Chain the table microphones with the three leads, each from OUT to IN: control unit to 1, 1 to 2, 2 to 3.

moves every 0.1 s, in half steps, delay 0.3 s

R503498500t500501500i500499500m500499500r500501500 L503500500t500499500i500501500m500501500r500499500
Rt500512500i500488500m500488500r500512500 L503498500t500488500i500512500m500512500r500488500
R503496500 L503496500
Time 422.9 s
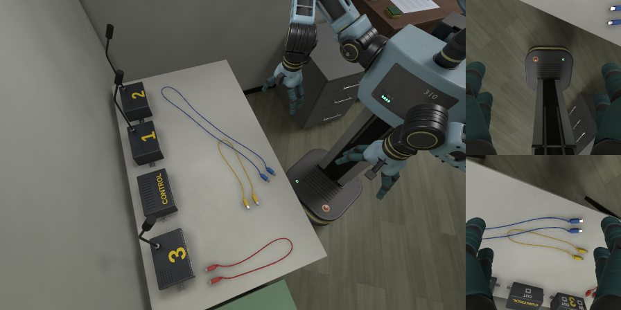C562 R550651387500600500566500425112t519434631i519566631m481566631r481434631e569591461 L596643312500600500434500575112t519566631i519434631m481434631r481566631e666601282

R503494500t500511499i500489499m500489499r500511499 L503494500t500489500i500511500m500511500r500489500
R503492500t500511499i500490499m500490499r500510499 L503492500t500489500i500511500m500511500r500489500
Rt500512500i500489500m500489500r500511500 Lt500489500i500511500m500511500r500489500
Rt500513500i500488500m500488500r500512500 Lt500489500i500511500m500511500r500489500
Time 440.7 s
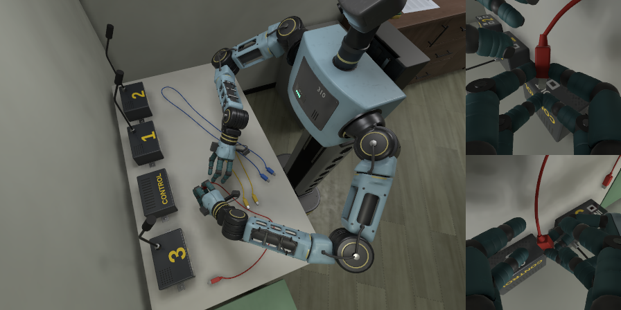C562 R495696331471571436529443423034t519475631i519525631m481525631r481475631e503666442 L481699319447555565520582447006t519510629i519488630m481496630r481504629e584659266

R481528492481456528500t500505500i500495500m500495500r500505500
R484528482485470520500t500505500i500495500m500495500r500505500
R487526474t500505500i500495500m500495500r500505500
R494518479t500505500i500495500m500495500r500505500
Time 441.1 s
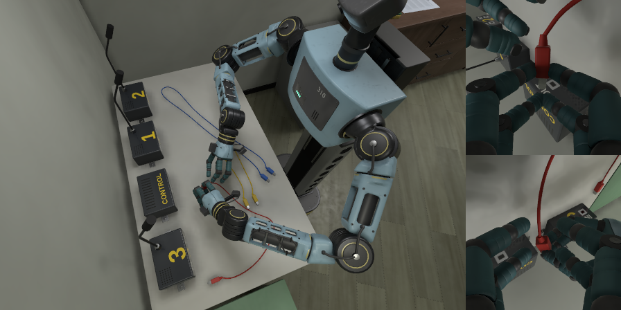C562 R493698331476563426549443435023t519481631i519520631m481520631r481480631e503665449 L481699319447555565520582447006t519510629i519488630m481496630r481504629e584660266

Rt500505500i500495500m500495500r500505500
Rt500505500i500495500m500501500r500499500
Rt500505500i500495500m500501500
Rt500505500i500495500
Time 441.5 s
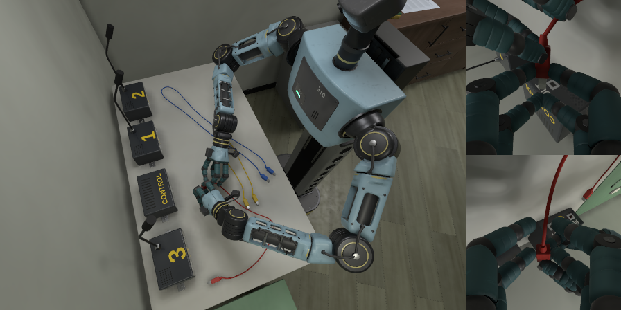C562 R491702327480558421559443443011t519487631i519514631m481515631r481484631e503665447 L481699319448555565520582447006t519510629i519488630m481496630r481504629e584660266

Rt500505500i500495500
Rt500505500i500495500 Lt500464472i500550440
Rt500506500i500494500
Rt500505499i500493499
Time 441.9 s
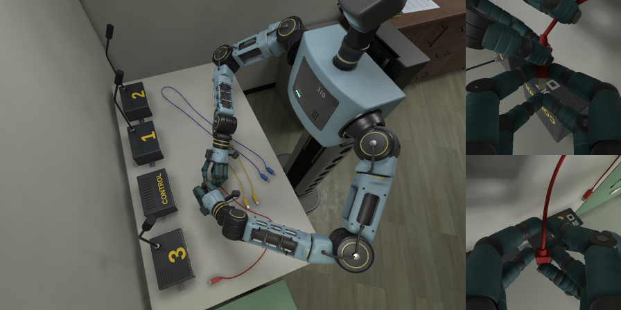C562 R491702327480558421559443443002t519492631i519510631m481516631r481483631e503665447 L481699319448555565520582447006t518510629i519488630m481496630r481504629e584660266

Rt500519489i500472483m500473487r500527487
Rt500534473i500453457m500454464r500547464
R501500502t500542458i500448432m500448441r500552442
R500500503t500540461i500450435
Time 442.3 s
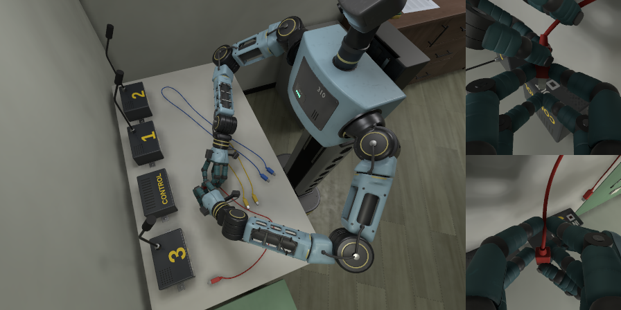C562 R491702327480558421559443443000t519494633i519509633m481515631r481484631e503665447 L481699319448555565520582447006t518510629i519488630m481496630r481504629e584660266

Rt500539463
Ri500451436
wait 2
L503498500t500479489i500535476m500532476r500469476
L504496499t501500500i500500499m500499500r500499500
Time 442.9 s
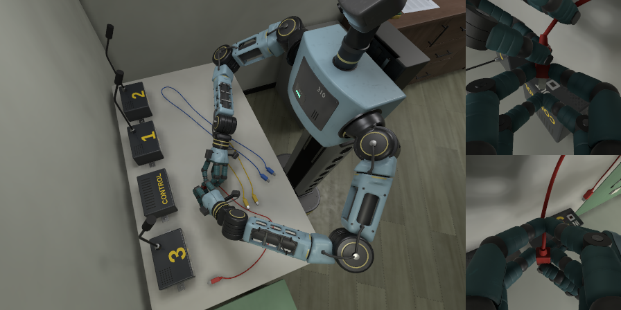C562 R491702327480558421559443443000t518497630i519506631m481512630r481487630e503665447 L481699319447555565520582447006t518511629i519488630m481496630r481504630e584660266

L505496496t500502500i500498500m500498500r500502500
Rr500550443 L509492493t500504500i500496500m500496500r500504500
L521478478t500511500i500491500m500485500r500515500
R500500503503500500500 L534468455496500498500t500513501i500489500m500485500r500515501e531470478
R492504509515508503500 L537470422485500494500t500507501i500494500r500513501e533456471
R480510513532518508500e484484467 L537480392472502487500t500502501m500494500
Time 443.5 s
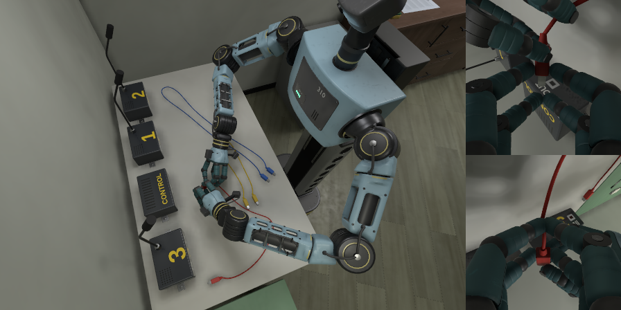C562 R491703327480558421559443443000t518497630i519506631m481512630r481487630e503665447 L482697317447555565520582447018t519516629i519482631m481489631r481510630e586659265

R462520520556530512500 L528500368457502481500
R447528527574540516500 L520516354444502475500
R438538529581544515500 L513526346438500473500m500499500
R437546527578544515500 L511530343435500473500
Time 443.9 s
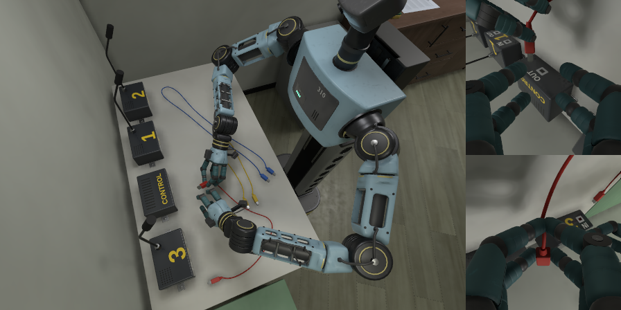C562 R488705329472568432556454431000t518497630i519506631m481512630r481487630e501664443 L488694302451565557524574437031t519524631i519476631m481477631r481522631e590651261

R444552516560534511500 L510530342433500474500
R455556508539522507500 L511532343432500475500
R471542502 L512534348432500475500
L511538356434498478500
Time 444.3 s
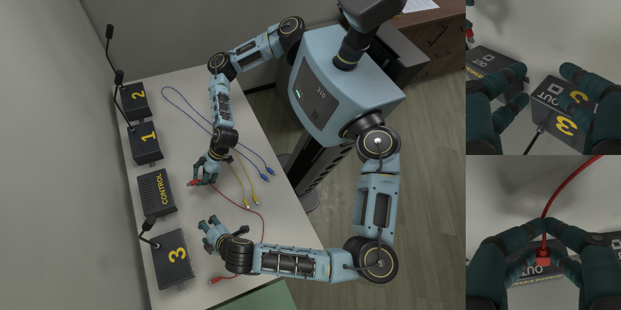C562 R477712333455585472540491409000t518497630i519506631m481512630r481487630e499660425 L490700277462587532532545417031t519523631i519476631m481477631r481523631e587647260

L507550387448498483500
R500502503 L506558421461500490500
L504546456478500495500
L504528482488500497500
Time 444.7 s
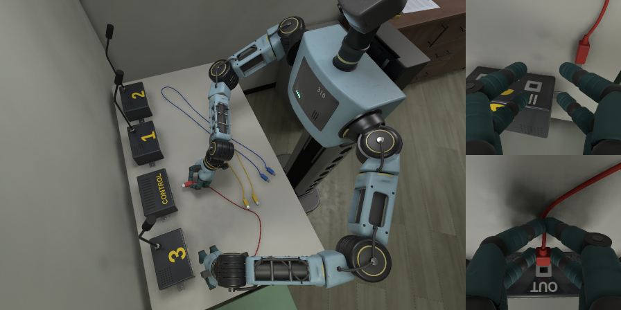C562 R473718334453586482535500406000t518497630i519506631m481512630r481487630e501661420 L492706253473596500536510407031t519523631i519476631m481477631r481523631e582646261

hold
hold
hold
hold
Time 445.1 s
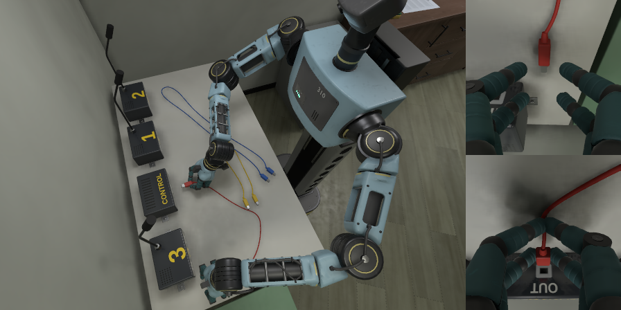C562 R473718334453586482535500406000t518497630i519506631m481512630r481487630e501661420 L492712247476597491536500407031t519523631i519476631m481477631r481523631e581647262

R486496496500500497500
R471492490502500496500
R458492485502500496500
R451494483
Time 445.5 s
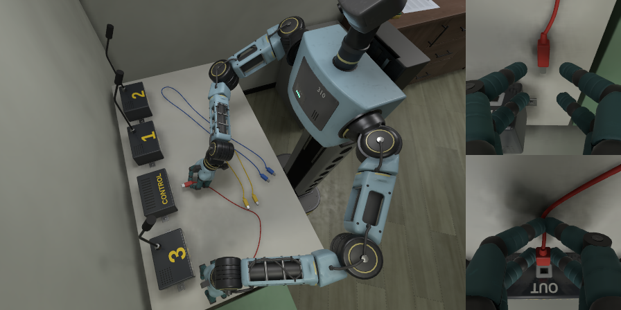C562 R473718334453586482535500406000t518497630i519506631m481512630r481487630e501660420 L492713247476597491536500407031t519523631i519476631m481477631r481523631e581647262

R452498485
R459498487
R474498493
hold
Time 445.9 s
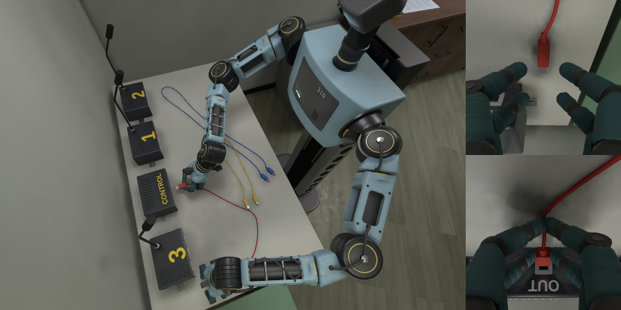C562 R465717331455588483535500406000t518497630i519506631m481512630r481487630e501659416 L492713247476597491536500407031t519523631i519476631m481477631r481523631e581647262

hold
L498498501
hold
hold
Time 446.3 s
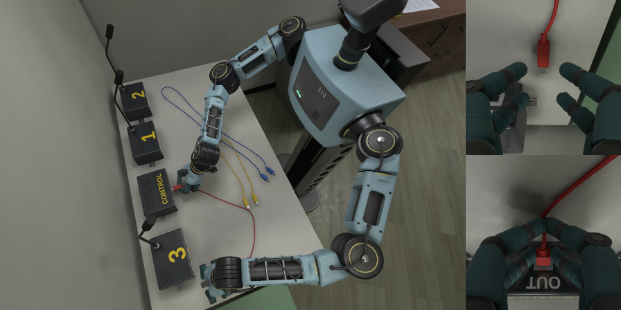C562 R463717330455588483535500406000t518497630i519506631m481512630r481487630e502658414 L492712247476597491536500407031t519523631i519476631m481477631r481523631e581647262

R492500499
R486500498
R482498496
R482500496
R482500496m500450442
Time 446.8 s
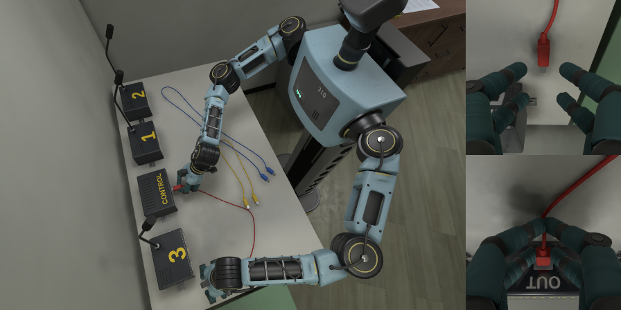C562 R463717329455588483535500406000t518497630i519506631m481512630r481487630e502658413 L492712247476597491536500407031t519523631i519476631m481477631r481523631e580647262

hold
hold
hold
R497498502
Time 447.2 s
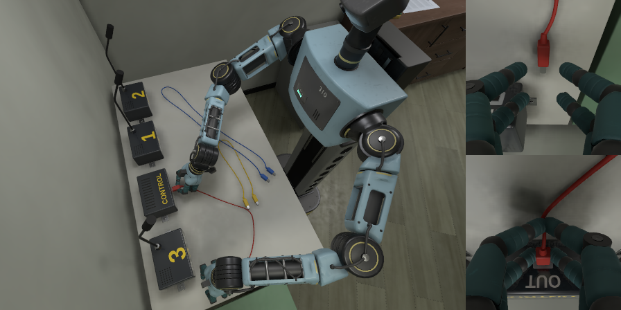C562 R461717329455588483535500406000t518497630i519506631m481512630r481487630e502658412 L492712247476597491536500407031t519523631i519476631m481477631r481523631e580647262

R501498504
R502498506
R504498505
hold
hold
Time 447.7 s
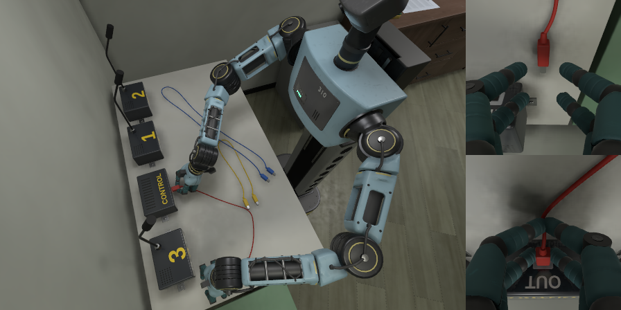C562 R461717329455588483535500406000t518497630i519506631m481512630r481487630e502658413 L492712247476597491536500407031t519523631i519476631m481477631r481523631e580647262

hold
L502498503
hold
R502498506
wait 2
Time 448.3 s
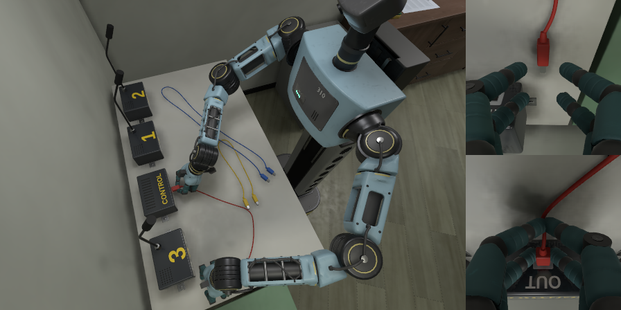C562 R461717329455588483535500406000t518497630i519506631m481512630r481487630e502658413 L492713246476597491536500407031t519523631i519476631m481477631r481523631e581647262

hold
L496516501t500496500i500505500m500505500r500495500e487502506
L490534500500502500500
L487542500t500496500r500495500
L490536500t500496500i500504500m500505500r500495500
Lt500496500i500504500m500505500r500495500
L500508503498500501500t500496500i500504500m500505500r500495500
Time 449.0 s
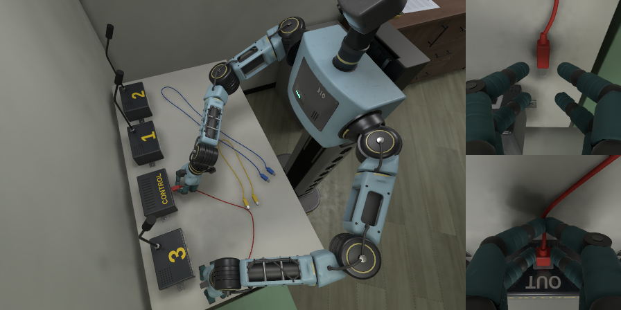C562 R461717329455588483536500407000t518497630i519506631m481512630r481487630e501658414 L491716246476597491535500406024t519520631i519480631m481480631r481519631e578648263

Lt500496500i500504500m500505500r500495500
Lt500496500i500504500m500505500r500495500
Lt500496500i500504500m500505500r500495500
Lt500501500i500499500m500505500r500495500
